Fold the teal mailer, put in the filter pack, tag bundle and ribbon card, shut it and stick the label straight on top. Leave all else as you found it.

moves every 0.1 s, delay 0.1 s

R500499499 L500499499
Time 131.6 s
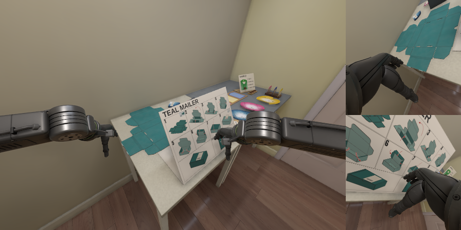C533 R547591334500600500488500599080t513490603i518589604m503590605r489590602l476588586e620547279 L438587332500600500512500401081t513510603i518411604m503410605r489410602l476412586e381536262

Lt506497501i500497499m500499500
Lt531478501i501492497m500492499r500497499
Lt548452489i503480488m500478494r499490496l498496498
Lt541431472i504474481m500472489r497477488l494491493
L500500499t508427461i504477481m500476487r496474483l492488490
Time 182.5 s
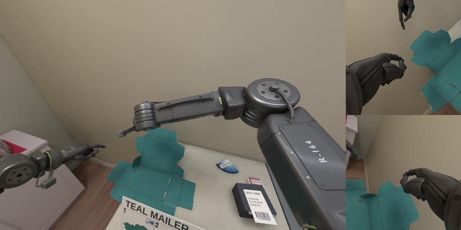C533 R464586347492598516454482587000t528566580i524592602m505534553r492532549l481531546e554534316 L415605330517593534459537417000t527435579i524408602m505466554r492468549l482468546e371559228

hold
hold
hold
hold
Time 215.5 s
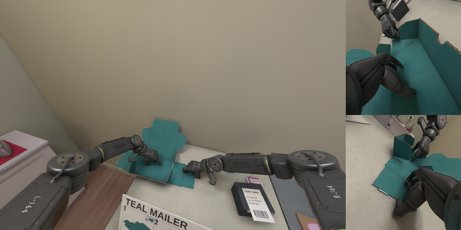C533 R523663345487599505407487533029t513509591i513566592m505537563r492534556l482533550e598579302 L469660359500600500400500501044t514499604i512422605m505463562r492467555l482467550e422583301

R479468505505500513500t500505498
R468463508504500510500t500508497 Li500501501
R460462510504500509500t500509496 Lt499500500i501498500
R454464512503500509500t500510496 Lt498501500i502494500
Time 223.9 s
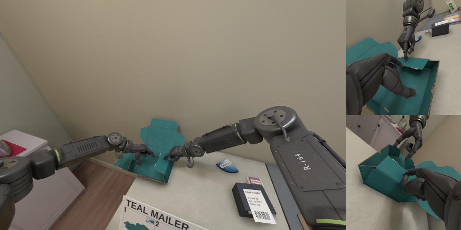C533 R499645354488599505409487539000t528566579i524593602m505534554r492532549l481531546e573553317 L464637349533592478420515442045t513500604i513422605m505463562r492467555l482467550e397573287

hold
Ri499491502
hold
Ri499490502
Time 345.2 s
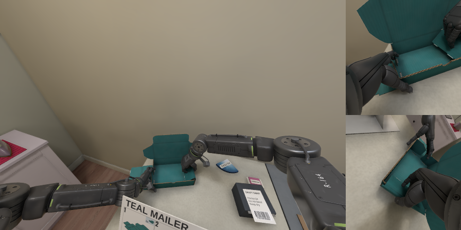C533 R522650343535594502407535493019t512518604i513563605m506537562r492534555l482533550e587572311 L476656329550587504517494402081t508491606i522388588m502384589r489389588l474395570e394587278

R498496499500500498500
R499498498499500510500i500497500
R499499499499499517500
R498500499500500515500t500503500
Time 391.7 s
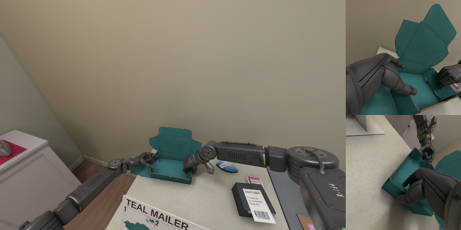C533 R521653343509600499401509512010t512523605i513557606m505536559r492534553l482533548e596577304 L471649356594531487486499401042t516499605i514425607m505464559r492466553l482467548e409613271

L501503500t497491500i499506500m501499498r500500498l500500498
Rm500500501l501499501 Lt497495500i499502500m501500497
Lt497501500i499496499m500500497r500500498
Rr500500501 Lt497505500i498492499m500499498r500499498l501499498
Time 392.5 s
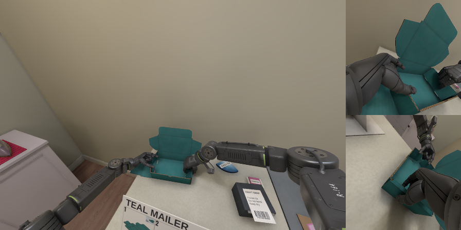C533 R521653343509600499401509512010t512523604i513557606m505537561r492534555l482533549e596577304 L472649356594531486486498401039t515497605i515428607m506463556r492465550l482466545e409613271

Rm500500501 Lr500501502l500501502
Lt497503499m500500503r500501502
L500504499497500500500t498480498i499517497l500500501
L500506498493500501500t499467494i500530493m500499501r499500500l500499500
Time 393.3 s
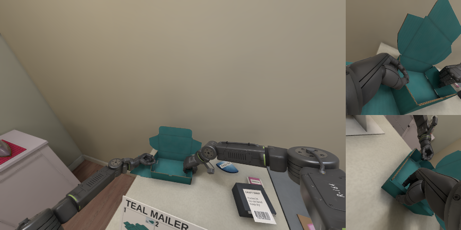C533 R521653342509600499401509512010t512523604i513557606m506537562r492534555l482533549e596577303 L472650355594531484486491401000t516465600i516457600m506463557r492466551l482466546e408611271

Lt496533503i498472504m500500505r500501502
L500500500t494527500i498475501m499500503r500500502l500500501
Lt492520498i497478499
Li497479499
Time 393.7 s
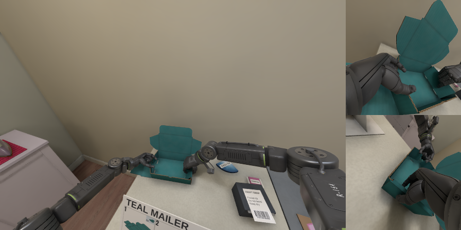C533 R521653343509600499401509512011t512523605i513557606m506537562r492534555l482533549e596577304 L471649355594531484486491401034t516497604i515439606m505463563r492467555l482468549e408611272

Lt495504499i497482498
Lt496498500
Lt496494501i496486498
Lt496500500i495478496m501500499
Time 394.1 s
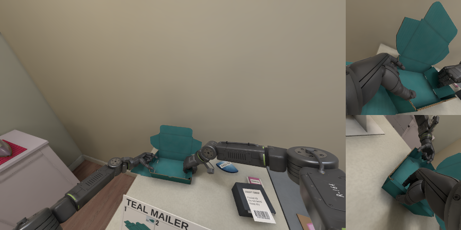C533 R521653343509600499401509512011t512523605i513557606m505537562r492534555l482533549e596577305 L471649356594531484486491401042t512501604i515431606m505463564r492466555l482467550e407611272

L501498501t496507499i494472493
L500492501t497513498i494467490m501501499
L501492504503500499500t498514496i494467486m500501499
L503495505507502497500t502506498m500501499
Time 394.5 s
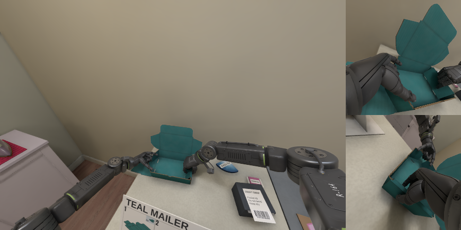C533 R521653343509600499401509512011t512524605i513557606m505537562r492534555l482533549e596577304 L471647356594531484486491401064t509511603i511405600m506463563r492466555l482467550e407610272

L503497504508502497500t503498501i499495496
L502498501506501498500t504496502i501503502
Lt503497502i502509506
Lt501498501i503513509
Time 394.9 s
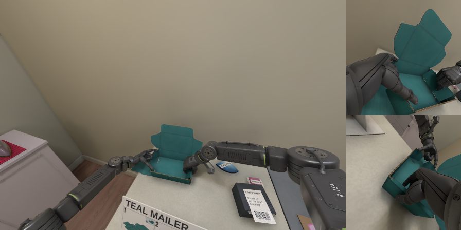C533 R521653342509600499401509512011t513524605i513557606m505537562r492534555l482533549e596577303 L472646357594530485485499401069t512512603i509397595m505464562r492466555l482467550e409612272

L500500499500500500500i503512507
hold
Li501504502
hold
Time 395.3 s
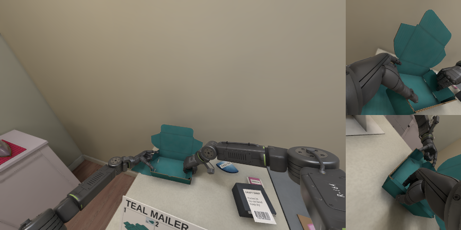C533 R521653342509600499401509512011t513524605i513557606m505537562r492534555l482533549e597577303 L472646357594530485485500401061t513510603i513410603m505464562r492466555l482467550e409612271

hold
Rt500501500i502501500
Ri504506499
Rt500502499i505507499
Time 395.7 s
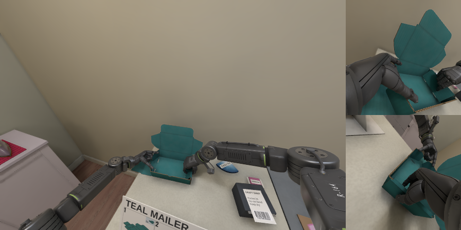C533 R521653342509600499401509512012t512523605i514559606m505537562r492534555l482533549e596577303 L472646357594530485485499401061t513510603i513411604m505464562r492466555l482467550e409612271

Rt500503499i505507499
Rt500504499i504500500
Ri501496500
hold
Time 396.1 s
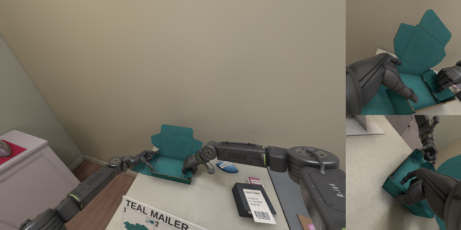C533 R521653342509600499401509512014t512524604i520564605m505537561r492534555l482533549e596577303 L472646357594530485485499401061t513510603i513411604m505464562r492466555l482467550e409612271

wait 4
R500499498
hold
hold
Rt500501500i498495501
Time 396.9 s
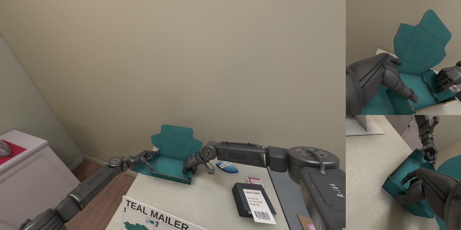C533 R521653342509600499401509512013t512524604i519562605m505537562r492534555l482533549e597577303 L472646357594530485485499401061t513510603i513411604m505464562r492466555l482467550e409612271

Ri497493501
Rt500502500i497493501
Rt500503499i498492499
Rt501504499i500495498
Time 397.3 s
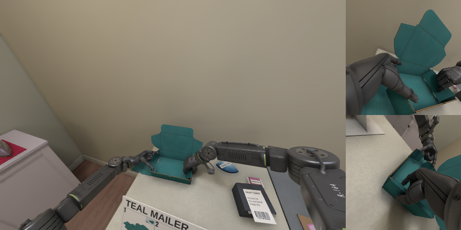C533 R521653342509600499401509512011t512523605i516558606m505537562r492534555l482533549e597577303 L472646357594530485485499401061t513510603i513411604m505464562r492466555l482467550e409612271

Rt501505499i502502499
hold
L500499500500501500500
Rt499500500i501501500 L500499503500504500500
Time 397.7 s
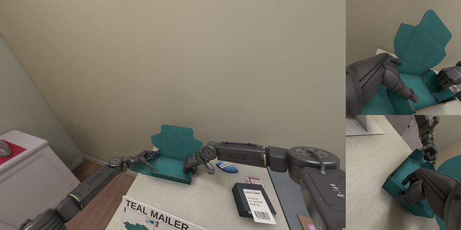C533 R521653342509600499401509512011t512524605i517559606m505537562r492534555l482533549e597577303 L472646357594530485485499401061t513510603i513411604m505464562r492466555l482467550e409612272

Ri501501499 L501500505500505501500
Rt500500499i501500499 L502503505500505501500
L503505501
Rt501502500i500498500 L505505499500501500500
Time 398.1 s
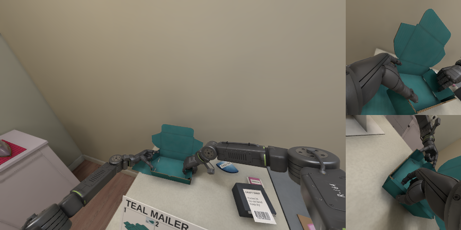C533 R521653342509600499401509512012t512523605i518560605m505537562r492534555l482533549e597577303 L472647358593531481480499402061t513510603i513411604m505464562r492466555l482467550e412611275

Rt501503500i499497500 L506503497m500499500
L505503498m500499501
hold
hold
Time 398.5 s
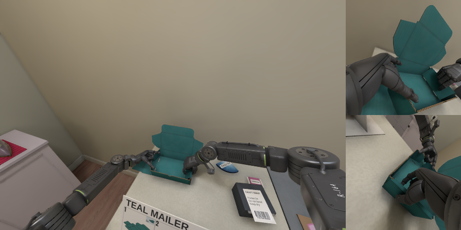C533 R522653342509600499401509512011t513524605i518559605m505537562r492534555l482533549e597577304 L474648358593531480479500402060t513510603i513411604m505464561r492466555l482467550e413612276

L501505499496500501500m500498502
L500507499493500501500t498500500
hold
hold
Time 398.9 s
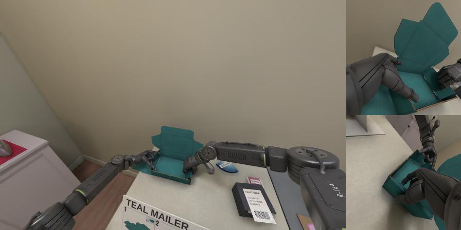C533 R521653342509600499401509512011t513524605i518559605m505537562r492534555l482533549e597577304 L473648358593531480480497402060t514510603i513411604m505465561r492466555l482467550e413611276

L502505499498501500500t497501499
L502504499498501500500m500497503
Li498498499
L502504500
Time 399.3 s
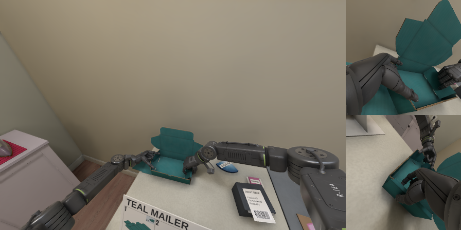C533 R521653343509600499401509512011t513524605i518559605m505537562r492534555l482533549e597577304 L473649358593531479480494402059t513510603i514412604m505465561r492466555l482467550e413611277

Lm500497504
Lt497502500i497498499r499500500
L503504500
Lt498495501i503500500m500496504
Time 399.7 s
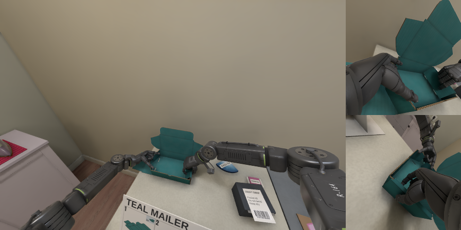C533 R521653343509600499401509512011t513524605i518559605m505537562r492534555l482533549e597577305 L473649359593531479480494402060t513511603i514412604m505465561r492466555l482467550e413611277

Lt499486502i506497499
Lt499488502i509495498
Lt499495500i505500499
Rt500501500i500501501 Lt499503500i499505501
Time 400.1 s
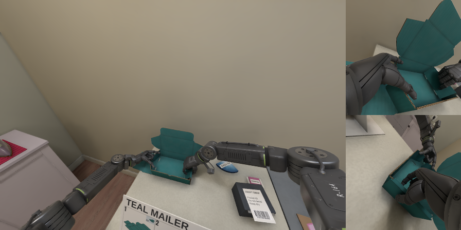C533 R522653343509600499401509512011t513523605i518558605m505537562r492534555l482533549e597577304 L473649359593532479480494402053t513503604i520409604m505464562r491466555l482467550e413611277

Rt499502500 Li496509502r500500501
Rt499503499 Li497510502
Rt499504499
Rt500505498i500498499
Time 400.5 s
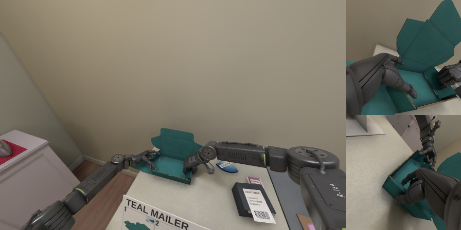C533 R522653342509600499401509512012t513523605i518560606m505537562r492534555l482533549e597577304 L473649359593532479480494402049t514503606i519420605m505464562r491466556l482467550e413611277

Rt500506498i500498498
hold
hold
Lt498497500i499501500
Lt499488499
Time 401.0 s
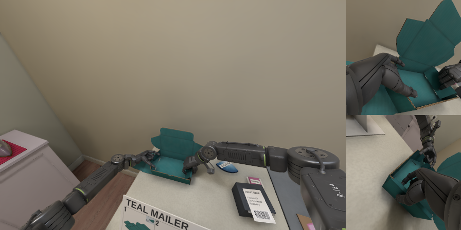C533 R522653342509600499401509512011t513524604i518560604m505537562r492534555l482533549e597577304 L473649359593532479480494402048t514503605i518422606m505464562r491466556l482467550e413611277

hold
Lt498496499
Lt498503499
Lt498504499
Lt499503498
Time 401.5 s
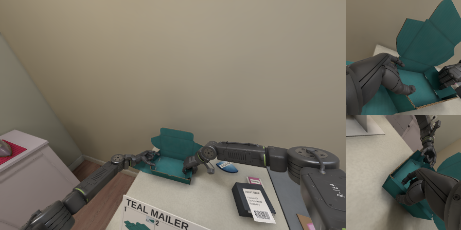C533 R522653342509600499401509512011t513524604i518559604m505537562r492534555l482533549e597577304 L473649359592532479480494402039t516494604i518422606m505464562r491466556l482467550e413611277

hold
hold
L503504500500501499500
L504504501502501498500
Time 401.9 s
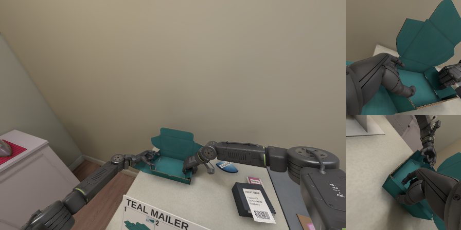C533 R522653342509600499401509512011t513524604i518559604m505537562r492534555l482533549e597577304 L473649359593532479480494402040t517495603i518422606m505464562r491466556l482467550e413611277

L504504502503501498500
L504504503503501498500t498500500
Lt497498500
Lt497497500
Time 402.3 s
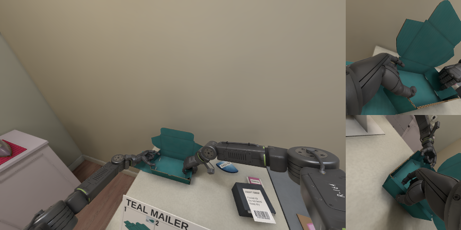C533 R521653342509600499401509512011t513524604i518559604m505537562r492534555l482533549e597577304 L473649360593531480479498402041t518496602i518422606m505463563r491466556l482467550e415612278

hold
hold
hold
Rt500511497i496492499 L502503500501500499500
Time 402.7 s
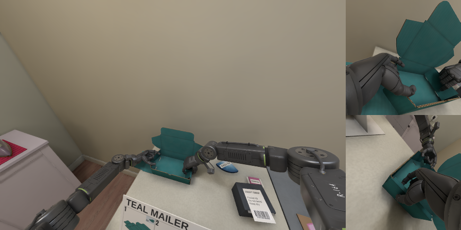C533 R522653343509600499401509512011t513524604i518559604m505537562r492534555l482533549e597577304 L474649360593531480480498402039t518494602i518422606m505463563r491466556l482467550e415612278

R500500500500501500500t502524491i498479494m500500497r500500498l500501498 L502503501502501499500
R502500500500505502500t504533484i501471488l500500498 L503503501502501499500
R503500499501510503500t504532483i503479490r500500498 L502503500501501499500
R504499498501514504500t504535481i503484492m500500497r500500498l501500498
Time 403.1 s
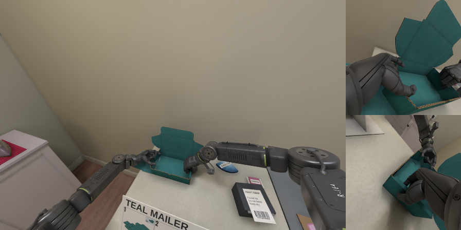C533 R522653342508600498401508515001t514528603i515545601m505539561r492534553l482533548e597577303 L474650360593531480479500402040t519494602i518423606m505461565r491466556l482467550e416612277

R504499497501515505500r500500498 Li500499499
R504499497501511504500t504534481m500500497r500500498l501501498
Rr500500498l500500498
Ri503483491r500500498l500500498 Li499499499
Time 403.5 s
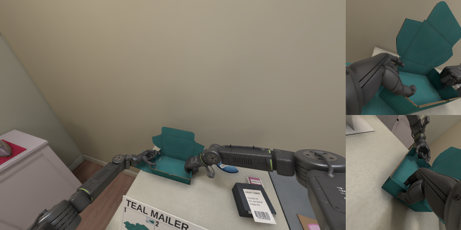C533 R523653342504600499404505529001t512530603i514546602m505542562r492534550l483533545e600577301 L474650360593531480479500402040t518494602i518423605m505461565r491466556l482467550e416612277

Rm500498496r500500498 Lt498497499i498499500
R500499499m500498496l500501499 Lt500495499
Rr500501499
Rt505532482
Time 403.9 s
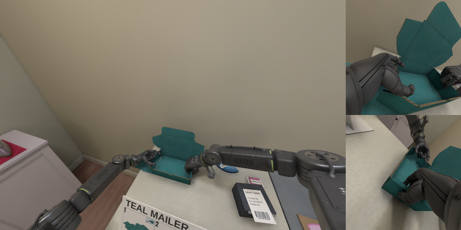C533 R523653341504600499405505530001t512530603i515546602m505543561r492534548l482534544e600577300 L474650360593531480479501402037t516490602i518422605m505461565r491466556l482467550e416612277

Li500501501
Rr499501499l500501499
Lt500501500
Li499502500
Li498503499
R500501499499500498500 Li497501499
R501503500498500494500
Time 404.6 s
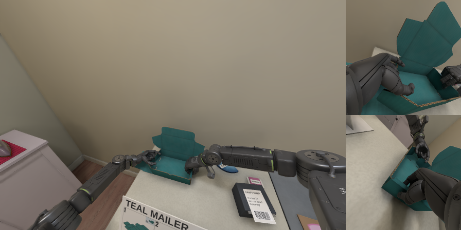C533 R523653341504600499405504530001t512530603i515546602m505543561r491536547l482535543e600577300 L474650360593531480479501402035t517489601i518423606m505461565r491466556l482467550e416612277

hold
Li500498501
Li501498501
hold
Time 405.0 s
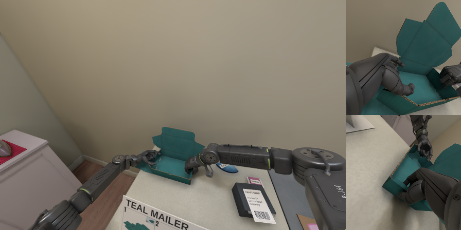C533 R523654342510599497405511530001t512531603i515546602m505543560r491536547l482535543e599577302 L474650360593531480479501402036t517489601i518421606m505461565r491466556l482467550e417612278

Li500501500
Rt503528486i501485493 Li499502500
R501505500t502521491i501492497 Li498502499
R501507500501501502500t501517493i499497499 Li497501499
R501507499t500514495i497501500
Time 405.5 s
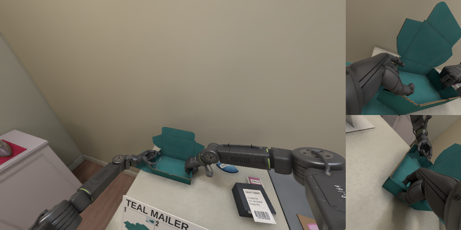C533 R523654342510599497405510530001t512531603i518546603m505543559r491536547l482535543e599577302 L474650360593531480479501402036t517489601i518422606m505461565r491466556l482467550e417612278

Rt500512496i498503501 Li500500501
Rt500510497i499503501
Rt499509497i499503501
Rt499508497
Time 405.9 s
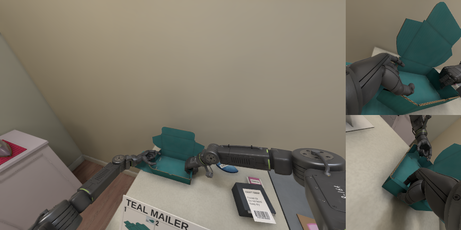C533 R523654342509600498405509530004t512529603i514550604m505543558r491536547l482535542e599577302 L474650360593531480479501402036t517489601i518422606m505461565r491466556l482467550e417612278

Rt499508498 Li499502499
Rt499508498 Li498500499
Rt499507498
hold
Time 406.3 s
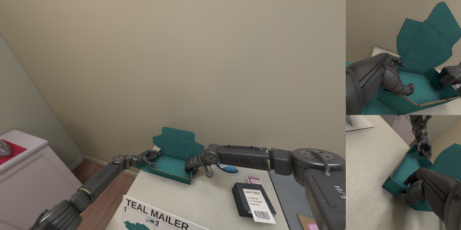C533 R523654342509600498405509530006t511528604i514552604m505543557r491536546l482535542e599577302 L474650360593531480479501402035t517489601i518423605m505461565r491466556l482467550e417612278

R502507499499500499500i500501500l500500501
R502510499498500497500r500500501
R502511499
Rt500507498m500498500 Li500500501
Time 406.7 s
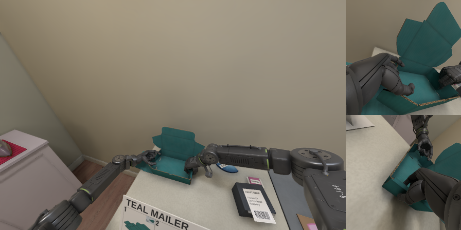C533 R523655343512599497405512530007t511528604i514553604m505542557r491536545l481535543e598577303 L474650360593531480479501402036t517489601i518422605m505461565r491466556l482467550e417612278

Rt503507499i500499500 Li500501501
Rm500498500
Rr500500503 Li500503500
Rm500498500 Li499502499
Li499500499
R503507498t502509497i500499499m500498500
R503505498499500502500t503516494i501492497l501499501
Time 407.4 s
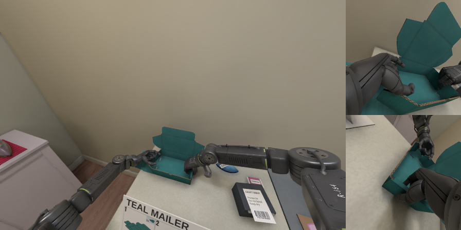C533 R523655343512599497405512530007t512527605i514552604m505541556r491536545l481535543e598577304 L474650360593531480479501402035t517489601i518424605m505461565r491466556l482467550e417612278

R503503498500500504500t503523490i502485494
R503502498t504524490i502487495
R503502498500501504500t504525489i502488495r500500502l500501499
Rm500499499 Li499498500
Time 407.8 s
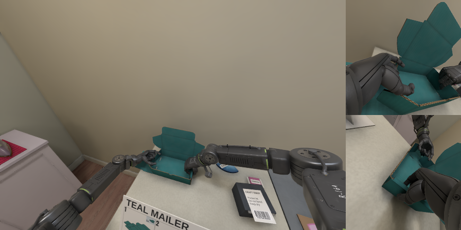C533 R523655342510599498405511529004t512527604i514547603m505541557r491536546l482534544e598577303 L474650360593531480479501402035t517489601i518424605m505461565r491466556l482467550e417612278

R502503498499501502500t504526489i501491496r500500501
Rt504525490 Li498498501
hold
hold
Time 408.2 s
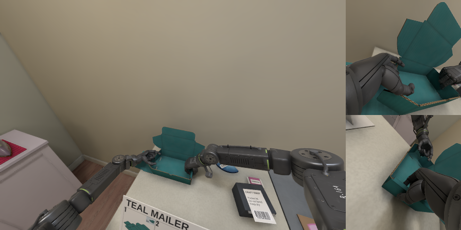C533 R523655342510599498405510529003t512528604i515546602m505541557r492537546l481535543e598577302 L474650360593531480479501402036t517489601i518421606m505461565r491466556l482467550e417612277

Li498500499
Rt504525489
hold
Ri501492497
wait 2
R502502498500501503500
R502502498500501504500t506534482i502484491
Rt507536480i503482490
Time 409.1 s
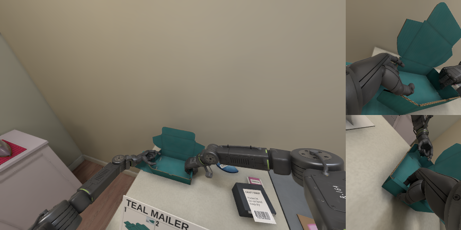C533 R523655342509600498405510529003t512528604i515545602m505542557r492537546l481535543e599577302 L474650360593531480479501402035t517489601i517422605m505461565r491466556l482467550e417612277

R502502498t506537479
Rt507537478i502485491
Rt507537479i503485492m500499499
Rt507536480
hold
Rt507537478
hold
Rt507537479
Rt507536480
Rt507536479
Rt507537479
R502504499499501501500i503485492
R502507499498501499500
